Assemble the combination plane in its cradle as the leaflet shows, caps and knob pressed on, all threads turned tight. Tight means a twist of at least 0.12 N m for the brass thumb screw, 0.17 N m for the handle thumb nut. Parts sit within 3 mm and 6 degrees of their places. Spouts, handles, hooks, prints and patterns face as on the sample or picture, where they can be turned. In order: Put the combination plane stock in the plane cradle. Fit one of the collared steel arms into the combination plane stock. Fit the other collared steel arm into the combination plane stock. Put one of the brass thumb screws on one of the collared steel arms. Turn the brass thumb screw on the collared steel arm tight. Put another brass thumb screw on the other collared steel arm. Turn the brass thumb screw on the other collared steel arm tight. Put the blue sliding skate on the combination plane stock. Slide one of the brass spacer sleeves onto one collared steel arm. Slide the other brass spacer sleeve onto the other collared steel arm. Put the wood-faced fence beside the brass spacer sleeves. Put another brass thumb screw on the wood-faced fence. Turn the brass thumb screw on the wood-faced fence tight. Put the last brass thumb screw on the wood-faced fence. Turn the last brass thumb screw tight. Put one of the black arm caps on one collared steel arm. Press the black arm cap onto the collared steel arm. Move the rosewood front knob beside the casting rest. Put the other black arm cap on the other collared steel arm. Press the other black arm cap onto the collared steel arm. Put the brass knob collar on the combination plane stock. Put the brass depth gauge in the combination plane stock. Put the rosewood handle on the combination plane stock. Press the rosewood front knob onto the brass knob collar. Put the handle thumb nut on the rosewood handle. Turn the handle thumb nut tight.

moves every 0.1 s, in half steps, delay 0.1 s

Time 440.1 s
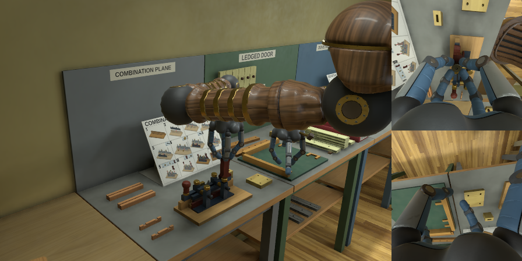C519 R597649593500600500402500518030t500475679i647500657m500525679r354500657e701568584 L532635575500600500600500503024t500521680i522500680m500478679r479500679e492557478

Lm500505500r501500500
Lt500499500i496500498m501501499r502500499
Lt500486493i477500488m500518489r520499488
Lt500473484i461500474m500534475r537499473
Lt500465475i451500459m500545462r547499460
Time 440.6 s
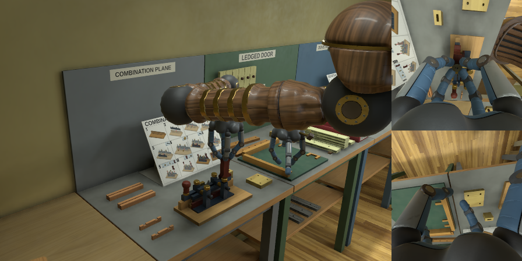C519 R597649593500600500402500518030t500475679i647500657m500525679r354500657e701568584 L531635575500600500600500503022t500522679i521499679m500481678r482501679e492557478

Lt500466476r545499461
Lr544499462
hold
hold
hold
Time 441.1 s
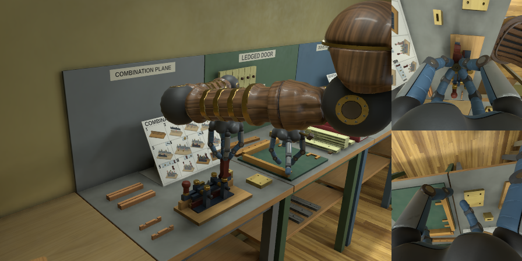C519 R597649593500600500402500518030t500475679i647500657m500525679r354500657e701568584 L531635575499600500600501503020t500521678i521498680m501481678r484501678e492557478

hold
L502498499502506499500
L502498499502514499500
L502498499500518497500
L502498499500520497500
